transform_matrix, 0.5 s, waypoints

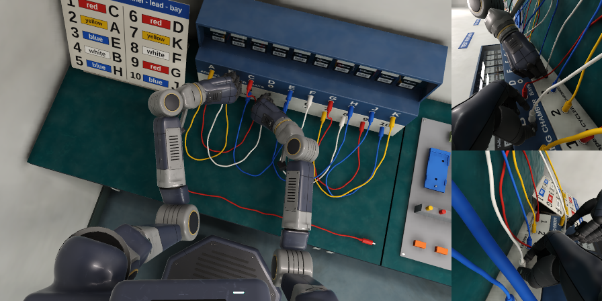R 632 19 52, 81 4 -58, -3 100 3, 0, tips 18 38 124, 16 58 125, 7 45 63, -10 43 56, -22 42 51. L 627 137 134, 81 0 -59, -3 100 -3, 13, tips 15 -27 124, 15 -67 125, 7 -44 74, -10 -40 66, -22 -39 60. Base. Camera 149 -10 1148, 27 9 -96, 29 -96 -1
right matrix: -0.582 -0.025 0.813 0.632 0.013 0.999 0.040 0.019 -0.813 0.034 -0.581 0.052; gripper: 0.000; thumb: 0.018 0.038 0.124; index: 0.016 0.058 0.125; middle: 0.007 0.045 0.063; ring: -0.010 0.043 0.056; little: -0.022 0.042 0.051
left matrix: -0.587 -0.031 0.809 0.627 -0.046 0.999 0.005 0.137 -0.809 -0.034 -0.587 0.134; gripper: 0.013; thumb: 0.015 -0.027 0.124; index: 0.015 -0.067 0.125; middle: 0.007 -0.044 0.074; ring: -0.010 -0.040 0.066; little: -0.022 -0.039 0.060
base: 0.000 0.000 0.000

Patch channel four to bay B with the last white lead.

right matrix: -0.578 -0.018 0.816 0.625 0.017 0.999 0.034 0.020 -0.816 0.034 -0.577 0.058; gripper: 0.016; thumb: 0.015 0.026 0.124; index: 0.015 0.068 0.125; middle: 0.006 0.044 0.071; ring: -0.010 0.041 0.064; little: -0.021 0.040 0.057
left matrix: -0.587 -0.031 0.809 0.621 -0.046 0.999 0.005 0.136 -0.808 -0.034 -0.588 0.138; gripper: 0.014; ring: -0.010 -0.040 0.065; little: -0.021 -0.039 0.060
